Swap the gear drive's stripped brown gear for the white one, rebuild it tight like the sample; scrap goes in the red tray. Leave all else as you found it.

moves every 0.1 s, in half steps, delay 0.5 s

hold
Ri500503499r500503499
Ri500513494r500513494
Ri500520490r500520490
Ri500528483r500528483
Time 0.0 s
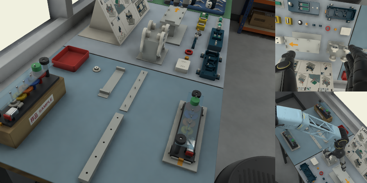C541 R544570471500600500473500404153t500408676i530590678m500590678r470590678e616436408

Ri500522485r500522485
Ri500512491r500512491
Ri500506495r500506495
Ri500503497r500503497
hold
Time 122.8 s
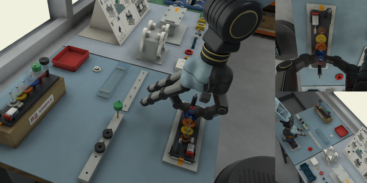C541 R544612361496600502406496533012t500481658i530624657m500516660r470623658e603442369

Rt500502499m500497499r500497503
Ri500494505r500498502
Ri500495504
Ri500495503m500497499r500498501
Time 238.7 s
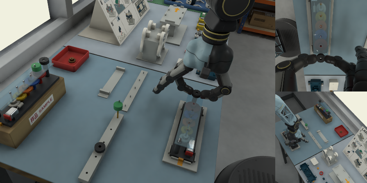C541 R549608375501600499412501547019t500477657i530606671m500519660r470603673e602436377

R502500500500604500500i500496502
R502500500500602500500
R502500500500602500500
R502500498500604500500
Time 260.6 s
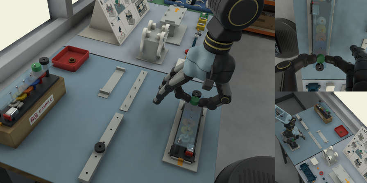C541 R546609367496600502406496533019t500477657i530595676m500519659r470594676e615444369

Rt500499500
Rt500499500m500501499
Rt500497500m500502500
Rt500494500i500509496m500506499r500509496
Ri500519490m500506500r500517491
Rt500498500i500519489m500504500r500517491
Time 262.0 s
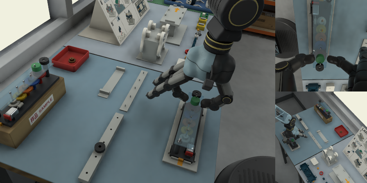C541 R546609367496600502406496533032t500471657i530617663m500526660r470617663e615444369

R500480500i500502498
R500458500t500502500i500499500m500497499r500495504
R496456496500494500500t500500501i500503497m500500501r500501500
R483468492500484500500t500501500i500502498m500498499r500498502
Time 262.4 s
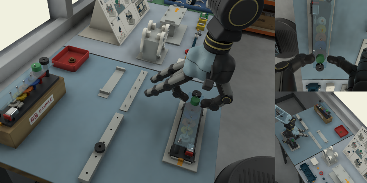C541 R546609367496600502406496533032t500471657i530622659m500526660r470624658e615444369

R458484480500460500500i500506495m500500501r500502498
R436492467500434500500i500505496m500498500r500501500
R425498460500412498500t500502500i500502498m500498500r500496503
R423500460500402498500t500501500i500502498m500501500r500501499
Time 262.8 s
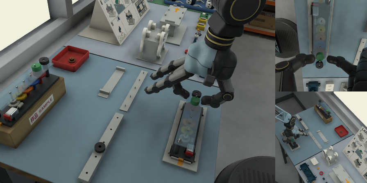C541 R546604367496600502406495533030t500472657i530621661m500525660r470624658e619443368

R428500463500398500500i500502498m500501500
R432502465500396502500
R436500467498396500500
R438500468498396500500
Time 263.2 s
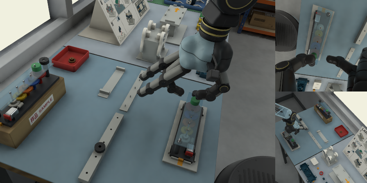C541 R538600363495600501400495505029t500472657i530622659m500524660r470623658e617443370

R438502468500398500500
R438502466500398502500e445552548
R438504466500398502500
R439506470500400500500
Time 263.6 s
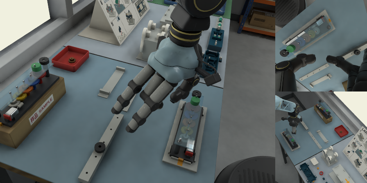C541 R523600354497600498424496436028t500473658i530624657m500524660r470624657e606450377

R438510466500402500500
R434516465500402500500
R436528465500406500500
R438544464500410500500
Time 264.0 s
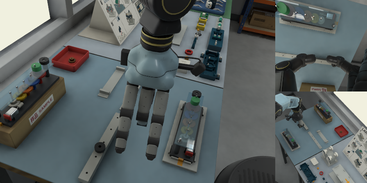C541 R510600347500600496490496401028t500473657i530625657m500524660r470624657e594460387

R455552475500426502500
R474550487500448502500
R491532495500472502500
R498514498
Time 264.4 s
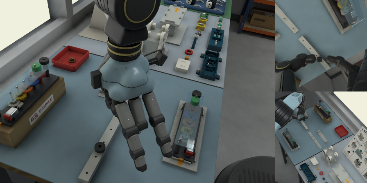C541 R496602340503600497560496420028t500473657i530625657m500524660r470624657e581474394

hold
hold
R500514500
R500528498
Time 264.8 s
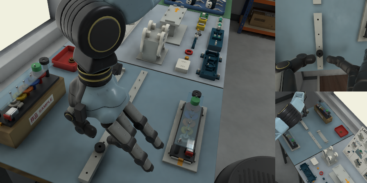C541 R487611335505600499593495463028t500473657i530625657m500524660r470624657e568489395

R500534498
R502530500
R502518502
hold
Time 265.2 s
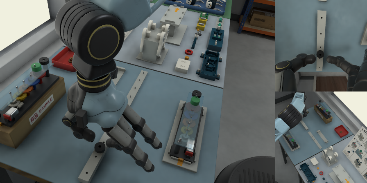C541 R486613335504600499594496467028t500473657i530625657m500524660r470624657e568491395

hold
Rt500501500m500498500
Rt500505500m500495500
hold
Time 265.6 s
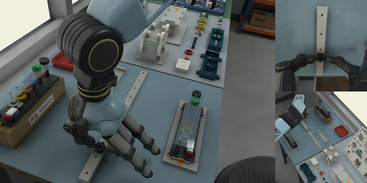C541 R486619334504600499594495467028t500473657i530625657m500524660r470624657e566493394

Rm500495500
Rt500499500m500499499
Rt500500499i500495504m500497498r500497503
R500496500i500493506r500495504
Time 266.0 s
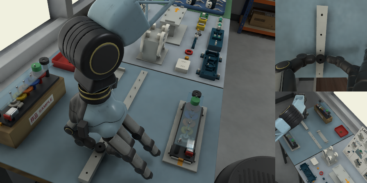C541 R486620334504600499594496466027t500474657i530625657m500524660r470624657e565494394

R500478500t500502499i500493506m500497499r500494505
R502456500500498502500i500492506r500493506e515482508
R512440501500492502500r500494504e526470513
R526436501500484500500i500495504r500493505
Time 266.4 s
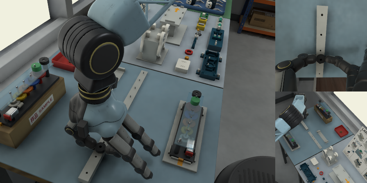C541 R486620334504600499594496466022t500476658i530625657m500521660r470624657e565494394

R548438501500478498500i500496503r500495504
R570450499500472498500
R587464501500468498500
R597476500500466498500
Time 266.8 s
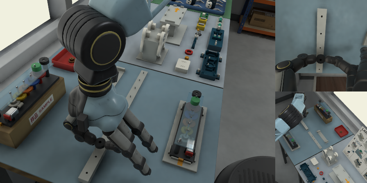C541 R487614334503600499595497468021t500476657i530615664m500520660r470617663e567492395

R600488499500464498500
R601496501500464498500
R597500502500470498500
R589500501500476498500e540476520
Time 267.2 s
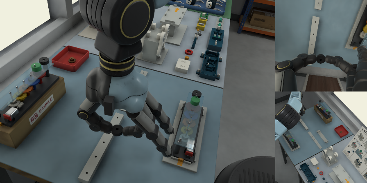C541 R498602334503600499599497485021t500476658i530611668m500520660r470612667e576482398

R568504499500482498500
R546508501500490498500
R524506499500496498500
hold
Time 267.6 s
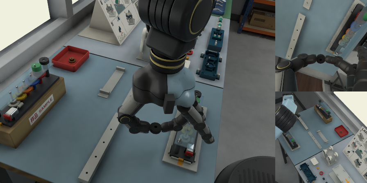C541 R519600335503600501599497511021t500476658i530611668m500520660r470611668e587472403

hold
R498500500500500498500
R500500500
R500502500
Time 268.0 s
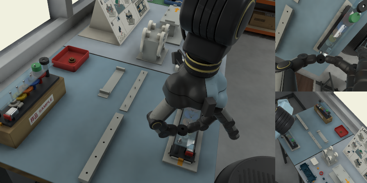C541 R532601335503600501598497521021t500476658i530611668m500520660r470611668e595467405

R500510502
R500518502
R500520502
R500516500
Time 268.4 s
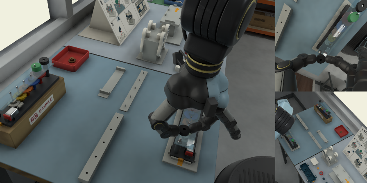C541 R532601335504600501598496522021t500476658i530611668m500520660r470611668e595467406

R500510500
hold
hold
hold
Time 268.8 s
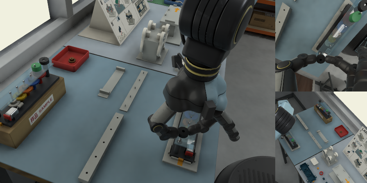C541 R532603335504600501598496522021t500476658i530611668m500520660r470611668e594468406

R500500500
R500504500
Re500506502
hold
R500500500
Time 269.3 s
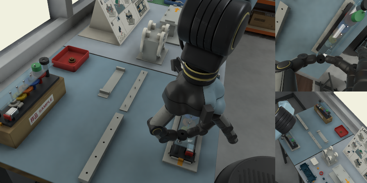C541 R532605335504600501598496522021t500476658i530611668m500520660r470611668e592469406

hold
hold
hold
R502502500
R500508500e502510502
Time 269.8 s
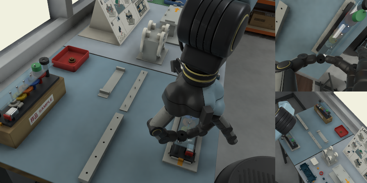C541 R532606335504600501598496522021t500476658i530611668m500520660r470611668e592470406

R500516500e502516502
R500514500e502514502
Re502504500
hold
hold
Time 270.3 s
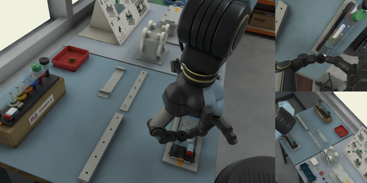C541 R532606335504600501598496522021t500476658i530611668m500520660r470611668e592470406

R500500500500540500500t500503499m500497499r500501499
R500500500498582500500t500505498i500498501m500493497r500499500
R502500498498600500500t500507497i500495503m500489496r500497502
R500500500500602500500i500493504r500493504
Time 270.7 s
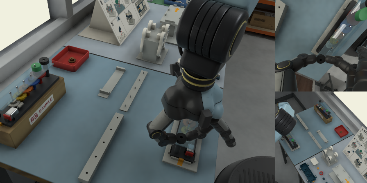C541 R532608335504600501598496522021t500476657i530611668m500520660r470611668e592473406

R500500498500602500500t500507497i500492505r500492505
R500498498500600500500i500492504r500492504
R500498498500600500500i500493503r500493504
R498500498500600500500i500495502r500494503
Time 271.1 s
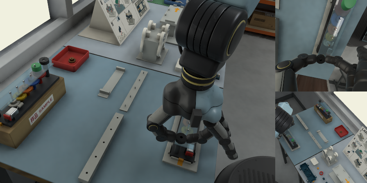C541 R532608335504600499599496484020t500477657i530609669m500520659r470611668e594470402

R500500498500598500500i500496502r500494503
R498498498500598500500
R498500498500596502500
R500500500500596502500
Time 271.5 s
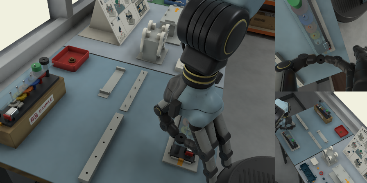C541 R532608334503600497561496421019t500477657i530600674m500519660r470602673e598462391

R500498500500596500500
R498500500500596500500
R498498500500596500500
R500498500500594500500
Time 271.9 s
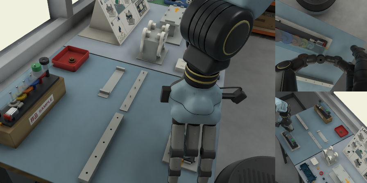C541 R532608334500600496492496400019t500477657i530595676m500519660r470596676e601457380

R500500500500594500500
R500500502500592500500
R500498502500592500500
R500498502500592500500
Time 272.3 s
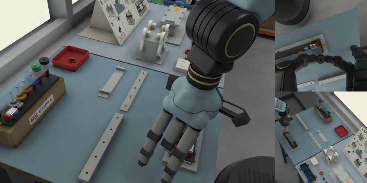C541 R532609334497600497429496430019t500477657i530595676m500519660r470595676e604453369

R500498500500592500500
R500500500500592500500
R500500500500592500500e503500468
R502498500500594500500
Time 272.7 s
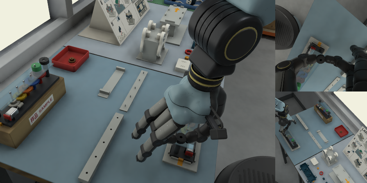C541 R532609334496600500400496492019t500477657i530595676m500519660r470595676e606452360

R502498500500594500500t500506498m500491496r500499500
R502498500500566500500t500502499m500496498
R500500500500530500500t500499500m500499500r500501500e498500498
R500500502498508498500m500501500r500501500
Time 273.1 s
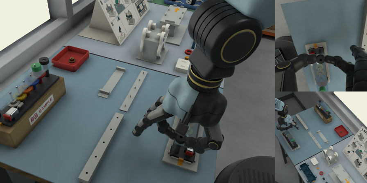C541 R532609335497600502418496557019t500477657i530595676m500519660r470595676e607451351

R500500502494498497500
R500500500494466497500t500499499m500501499
R500500500498428498500t500498500m500502500
R500500500500406500500t500494500i500507497m500507500r500507497
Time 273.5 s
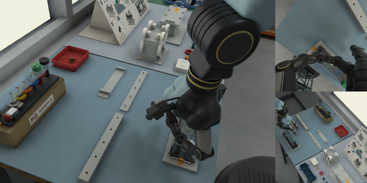C541 R532608335499600503461496592020t500477658i530595676m500520660r470594676e608451345

R500498500500402500500t500493501i500517491m500508500r500517491
R500498500500402500500t500495500i500522486m500505500r500521487
R500500500500402500500t500499500i500519487m500501500r500517488
R500500498500402498500t500501500i500513490r500510492e490506543
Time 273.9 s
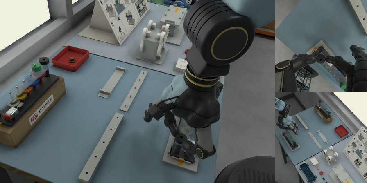C541 R532608335500600500447500585023t500475658i530595676m500521660r470596676e606452349

R500500500500402498500i500508494r500509492
R500500500500402500500i500505496r500509492
R500498498500404500500r500508493
R500498498500404500500r500508493
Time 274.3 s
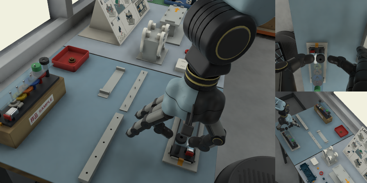C541 R532608334500600501404499529036t500469658i530613666m500528660r470613666e605452355

R500500500500402500500r500505496
R502500500500402500500r500501499
R502500500500404498500
R502500502500404498500
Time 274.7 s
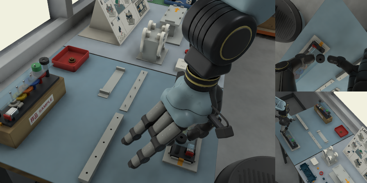C541 R532608334500600501410500457034t500470658i530624657m500527660r470620662e604453364

R502500500500402500500
R502500500500402500500e489516551
R500500500500402500500
R500500502500404500500
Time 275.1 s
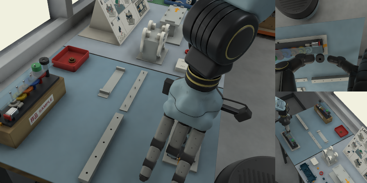C541 R532608334500600500461500408034t500470658i530625657m500527660r470625657e603454371

R502500502500404500500t500502500m500498500
R502500502500404500500t500505500m500495500
R500500502500406500500t500508500m500495500
R500500500500436500500t500506500m500495500
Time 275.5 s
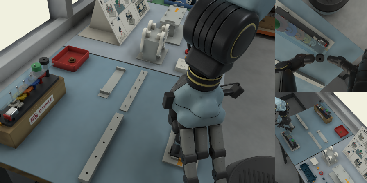C541 R532608334500600500532500405034t500470658i530625657m500527660r470625657e601457381

R500500500500474500500t500503500m500495500
Rt500497500m500495500
Rt500499499m500497499r500499501
Rt500503497i500496503m500494496r500496504
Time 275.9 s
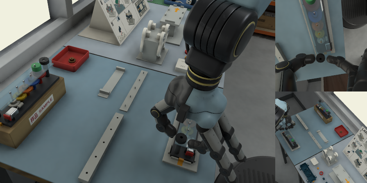C541 R532608334500600500586500450029t500473658i530625657m500524660r470625657e598462392

R500500500500500500500t500507496i500492507m500491494r500493506
Rt500506497i500492506r500491507
Rt500507498i500492506m500490496r500490507
R500500500500528500500i500492506r500493505
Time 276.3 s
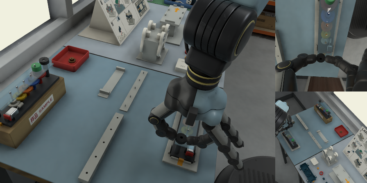C541 R532608334500600500595500468022t500475658i530625657m500520661r470625657e597464396

R500500500500568500500t500507498i500492505
R500498498500594500500i500492505m500489496r500501499e511476453
R500498498500600500500i500492505
R498500498500602500500i500492505m500489495
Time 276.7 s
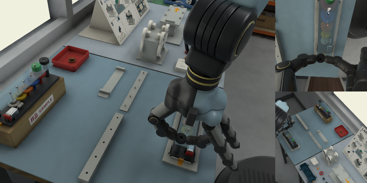C541 R532608334500600500595500468019t500476657i530617664m500519659r470614666e597464396

R500500498500602500500i500492504
R498500500500602500500
R498500500500602500500
R498500500500602500500i500496502r500505497
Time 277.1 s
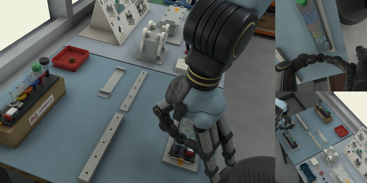C541 R532608334500600500567500426019t500477657i530607670m500519660r470605672e599461390

R500498500500600500500
R500500500500598500500
R498500500500596500500
R498500500500596502500
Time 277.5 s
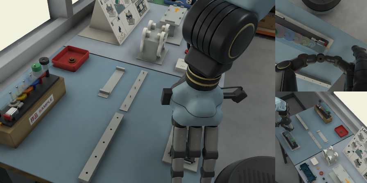C541 R532608334500600500498500400019t500477657i530598675m500518660r470603673e601457379

R500500500500598502500
R500498500500598500500
R500500500498596500500
R500500500498596500500e505496473
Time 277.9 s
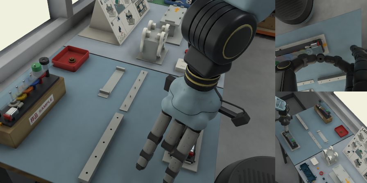C541 R532608334500600500431500428019t500477657i530595676m500518660r470607671e603454369

R500498500500596500500
R500500502500598500500
R500500500500598500500
R500500500500598500500
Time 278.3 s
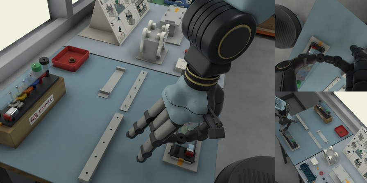C541 R532608335500600500400500491019t500477657i530595677m500518660r470608671e604452361

R502500500500590500500t500505498m500492496
R502498500502558500500t500502499m500497499
R500500500502524500500t500499500m500499500
R500500500m500500499
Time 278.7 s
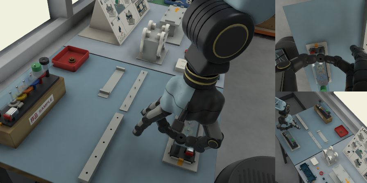C541 R532608335500600500420500559019t500477657i530595677m500518660r470608671e606452355

R500500500500494500500t500499500m500500499
R500500500500458500500t500499500m500501500
R500500500500422500500t500496500m500502500
R500500500500406500500t500492501i500510495m500507500r500506496
